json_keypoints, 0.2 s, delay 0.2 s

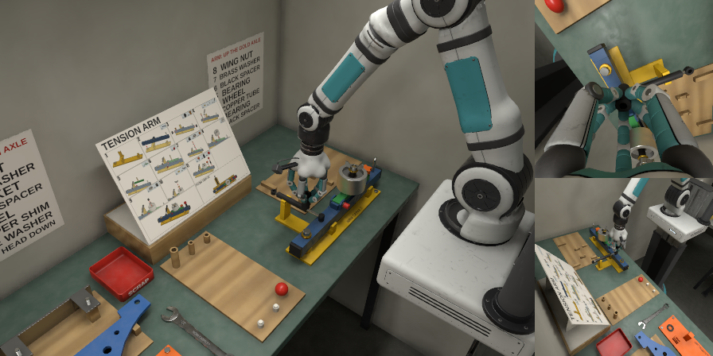R 475 -9 170, 0 1 -100, 21 -98 -1, 17, tips 0 -17 146, 16 -5 146, 9 13 146, -10 13 146, -16 -5 147. Base. Camera -17 802 953, 49 -62 -61, -78 -63 2
{"arm": {"points": [474.6, -10.3, 290.0, 471.2, 8.6, 170.1, 478.8, -27.4, 169.8], "thumb": [0.0, -17.1, 145.6], "index": [15.6, -5.0, 146.3], "middle": [9.4, 12.8, 145.9], "ring": [-9.9, 12.9, 146.1], "little": [-16.1, -5.1, 146.6]}, "base": [0.0, 0.0, 0.000]}

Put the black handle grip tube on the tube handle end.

{"arm": {"points": [466.4, -100.0, 333.9, 464.7, -89.7, 213.8, 469.3, -111.4, 213.9], "thumb": [0.0, -3.2, 137.7], "index": [-6.1, 1.9, 132.0], "middle": [-2.8, -5.0, 132.6], "ring": [3.6, -5.2, 132.2], "little": [6.8, 2.6, 131.7]}, "base": [-0.1, 0.0, 0.000]}
